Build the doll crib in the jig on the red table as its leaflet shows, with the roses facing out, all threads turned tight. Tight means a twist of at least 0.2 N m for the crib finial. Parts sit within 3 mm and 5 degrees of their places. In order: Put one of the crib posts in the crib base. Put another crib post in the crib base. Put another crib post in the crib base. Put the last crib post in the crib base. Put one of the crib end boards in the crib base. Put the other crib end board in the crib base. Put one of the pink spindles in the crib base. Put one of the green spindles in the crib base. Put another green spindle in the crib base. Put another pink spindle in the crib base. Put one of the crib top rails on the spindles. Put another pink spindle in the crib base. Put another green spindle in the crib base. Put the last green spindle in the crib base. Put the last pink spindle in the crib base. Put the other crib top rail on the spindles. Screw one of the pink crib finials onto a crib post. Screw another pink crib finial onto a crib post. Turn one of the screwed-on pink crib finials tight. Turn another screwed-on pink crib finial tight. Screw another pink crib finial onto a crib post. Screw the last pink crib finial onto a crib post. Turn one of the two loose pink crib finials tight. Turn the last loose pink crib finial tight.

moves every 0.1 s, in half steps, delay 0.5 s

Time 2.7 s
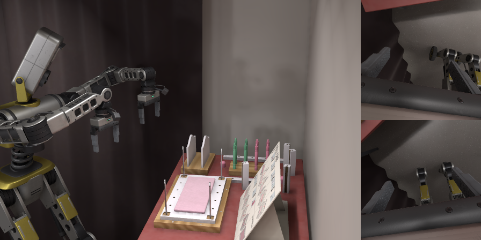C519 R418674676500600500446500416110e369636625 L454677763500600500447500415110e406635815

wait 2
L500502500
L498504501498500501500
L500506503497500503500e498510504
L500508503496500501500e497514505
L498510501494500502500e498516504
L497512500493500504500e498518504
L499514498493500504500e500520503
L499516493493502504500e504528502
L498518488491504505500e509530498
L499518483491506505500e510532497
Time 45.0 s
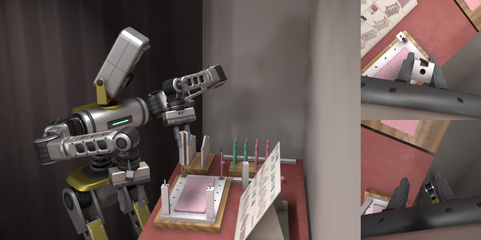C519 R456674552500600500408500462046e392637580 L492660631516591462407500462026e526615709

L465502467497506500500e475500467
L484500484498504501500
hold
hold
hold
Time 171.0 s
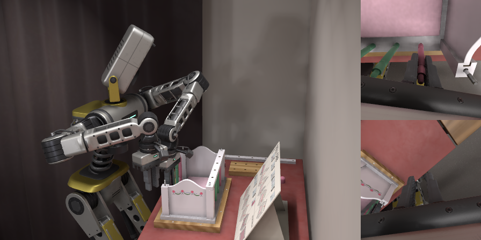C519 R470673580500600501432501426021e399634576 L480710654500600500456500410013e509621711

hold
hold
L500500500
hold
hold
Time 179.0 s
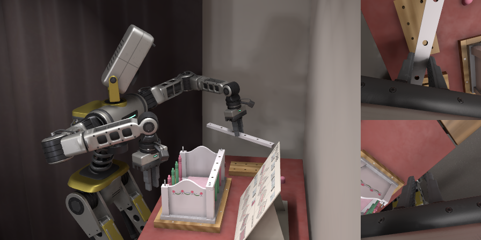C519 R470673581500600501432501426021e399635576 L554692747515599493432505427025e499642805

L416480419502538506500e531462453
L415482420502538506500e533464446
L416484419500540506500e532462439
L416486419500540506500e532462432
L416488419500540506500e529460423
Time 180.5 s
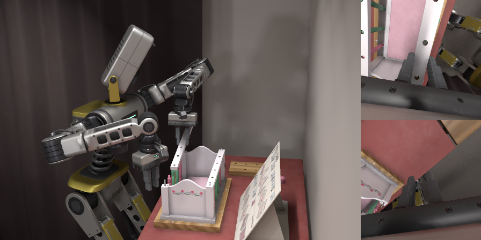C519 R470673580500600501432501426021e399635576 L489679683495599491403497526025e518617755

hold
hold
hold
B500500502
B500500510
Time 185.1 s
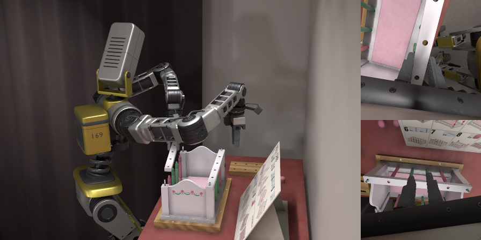C519 R545673666499600501513501401021e504634609 L484686682495597478401499514025e475625764

hold
hold
L500498503
L500498503500502500500
L498504501
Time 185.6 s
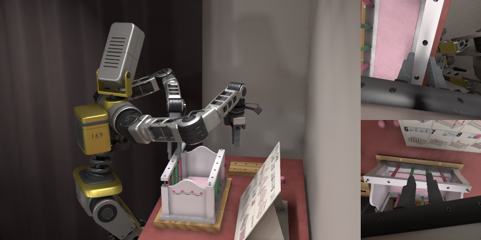C519 R545673666499600501513501401021e504634609 L485692678495597476402500519025e476628761

L500512500
L500516500
L500518500
L498520501
L500520500
L500516500
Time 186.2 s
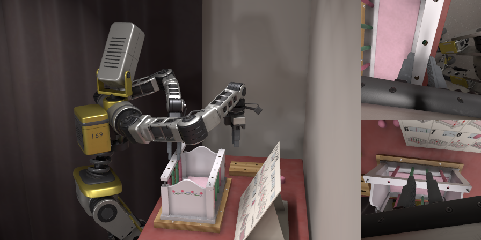C519 R545673666499600501513501401021e504634609 L484693678495597476402500520025e476629762

L500514500
L500508500
hold
hold
R507506505499506498500 L500502500502500499513
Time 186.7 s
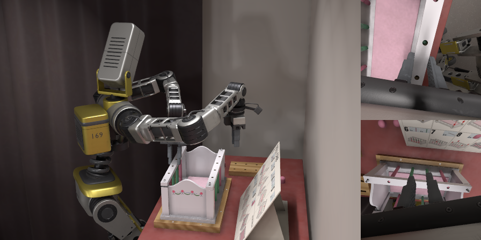C519 R545673666499600501513501401021e504634609 L484698678495597476402500520025e477631761

R513512510497516497525
R524520516495524497500
R531524521495532497500 L500498500500500500508
R532528523493536495500 L501484502
R532530523495536494500 L505468506501498502500
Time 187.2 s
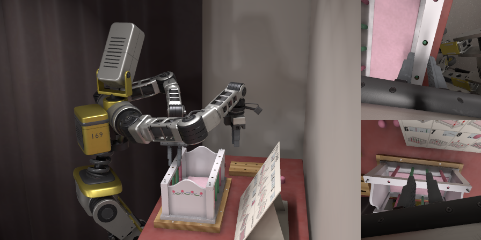C519 R546673667500600501512501401021e504634610 L484698678495597476402500520025e477632761

R533530524496536493500 L517454527504488502500e491470521
R533532524496536493500 L533446548505478503500e488464536
R533534524494534492500 L544454568507470505500e487472547
R533536524495534491500 L550470578508466506500e488484552
R533540524496536493500 L554484583508466506500e488490552
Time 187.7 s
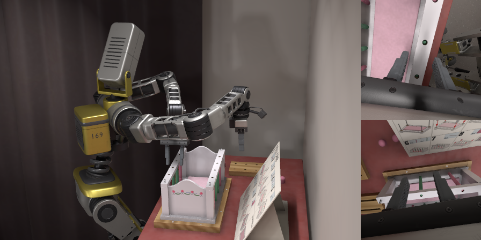C519 R553680672503600495483496402046e509634617 L485695679495597476402500519046e476631762

R532540523496536493500 L555492582508464506500e489492546
R532544523497534490500 L554500583507464505500e489496540
R534546521497534490500 L552506581508464504500
R532552523497536490500 L554510583508464504500
R533560524498534488500 L555514582508464504500
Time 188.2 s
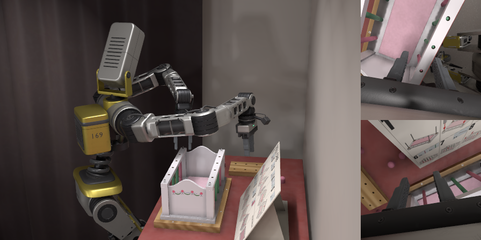C519 R562689679507599489451494413046e515634627 L496685696496598481400495493046e473624774

R531574524498532488500 L554520583508464504500
R527588519499528490500e514532545 L552524581508464504500e494504521
R516596513499518493500 L552528581507464502500
R507594505 L555530582507464499500
R502574499 L555540582508464501500
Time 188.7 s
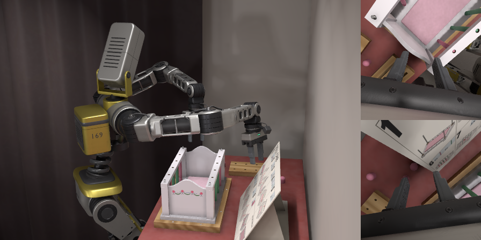C519 R571703685511598483425497433046e521639638 L510687718498599487409492460046e471625784

R500546500500500500500 L554546580508466501500
R500520500 L549554577507466499500
L546562574506468498500e508534501
R500500500 L544572568504470499500e513544494
L539580556504474499500e514552488
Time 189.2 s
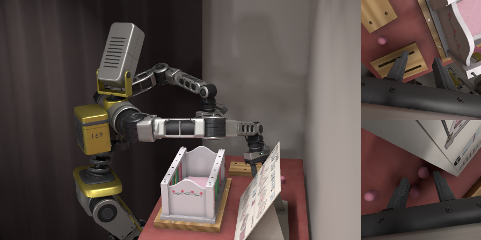C519 R574726688513597480417500445046e523649647 L525695741499600493428494431046e470629789

L530588542504480499500e513556484
L521588532504488499500e511558483
L511570517502494499500e510544487
L505548506
L503522500
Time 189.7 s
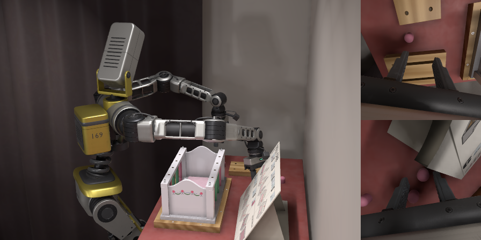C519 R575729688513597480417500445046e523650647 L537713759500600498450498413046e473641789

hold
hold
hold
R499518496 L500500500500492500500
R498536494 L499500498500484500500
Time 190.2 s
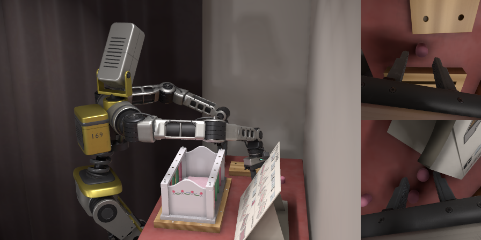C519 R575729688513597480417500445046e523650647 L540729764500600499456499410046e475651785

R496546495 L499500498500474500500
R497544500 L500500500500470500500
R500528500 L500502500500474500500
L500502497500480500500
L500500497500488500500
hold
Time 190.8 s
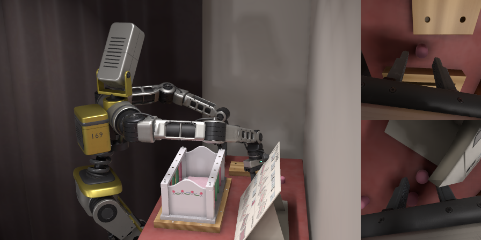C519 R574733687513597480417500445046e523653648 L540729764500600499463500407046e474651785

hold
R500500500500500500460
R500500500500500500460
R500500500500500500474
hold
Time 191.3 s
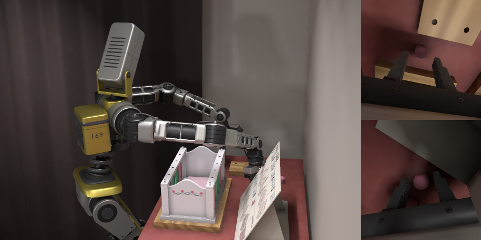C519 R574738687513597480417500445046e523655649 L540729763500600500481500402046e475651785

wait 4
R500498500
R500484500
R500464500
R500436500
R500412500
R500396500
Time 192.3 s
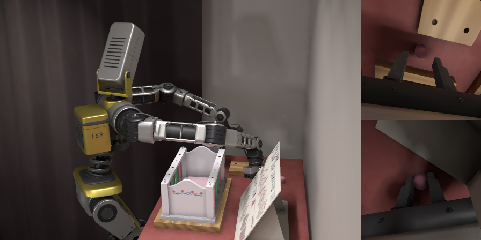C519 R574738687513597480417500445026e523655649 L540729763500600500481500402046e475651785

R500394500
R500394500
R496398495500498500500
R478414477501490502500e482454460
R456436454501482502500
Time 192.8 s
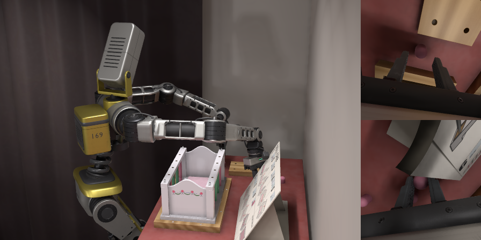C519 R574723687514597480417501445026e523646644 L540729763500600500481500402046e475651785

R438458435500476503500
R431472427500474503500
R429478424501472502500
R429480424501470502500
R429482424500470503500
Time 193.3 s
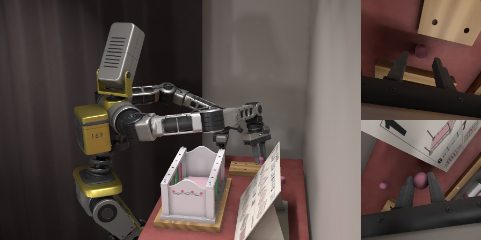C519 R571697684514597482420501441026e518635634 L540729764500600499481500402046e475651785

R427484425498470501500
R426488424500470500500
R427488423500470500500
R427490423498470501500
R427492423497470500500
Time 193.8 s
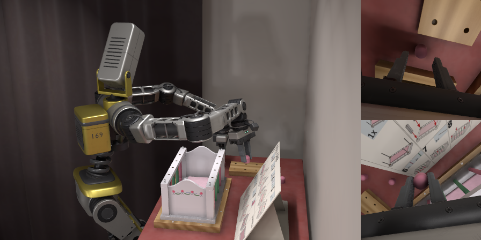C519 R553689664518598487437501422026e503638608 L540729763500600500481500402046e475651785

R427496423499472498500e397574464
R431500427499472498500e396572475
R447510446498478501500e415548485
R465520464498486501500e433520491
R485524482e455504493
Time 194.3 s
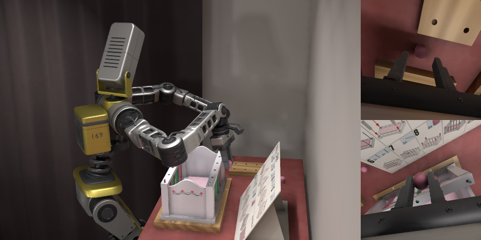C519 R533686644521597492461501408026e478652590 L540729763500600500481500402046e475651785

R494522492e477496498
R499514498e490496498
hold
hold
hold
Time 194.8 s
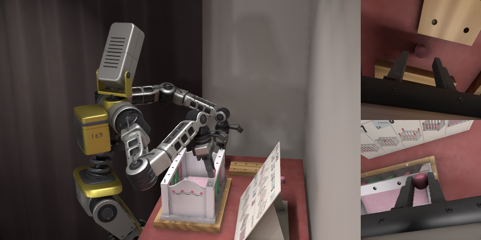C519 R519688629524597496480501402026e458663586 L540729763500600500481500402046e475651785

R498502501
R497504503e497492500
R496504501e494488500
R498504501e493490498
R500508500
R500512500
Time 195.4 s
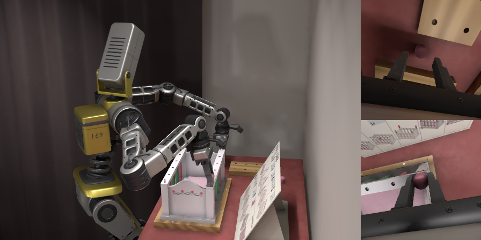C519 R519690629524597496480501402026e456662585 L540729763500600500481500402046e475651785

R500514500
R500514500
hold
R500504500
hold
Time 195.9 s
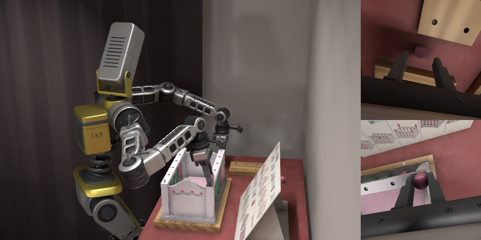C519 R519692629524597496480501402026e455661585 L540729763500600500481500402046e475651785

hold
R500500500
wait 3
R500500500500500500513 L500520500
L502538499
L502548499
